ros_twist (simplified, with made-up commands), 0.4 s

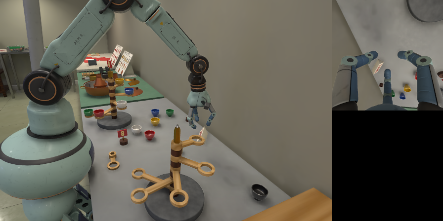R 523 -144 213, 14 -3 -99, -71 70 -12, 53, tips 0 -35 147, 30 18 147, -30 17 146. Base. Camera 67 -760 595, 39 83 -40, 91 -42 2

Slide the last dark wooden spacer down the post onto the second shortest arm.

twist: {linear: {x: 0.000, y: 0.000, z: 0.000}, angular: {x: 0.00, y: 0.00, z: 0.00}}
gripper: {position: 0.054}
thumb: {thumb_x: 0.000, thumb_y: 0.000, thumb_z: 0.000}
index: {index_x: 0.000, index_y: 0.000, index_z: 0.000}
middle: {middle_x: 0.000, middle_y: 0.000, middle_z: 0.000}
cmd_vel: {linear: {x: 0.002, y: 0.110}, angular: {z: 0.003}}
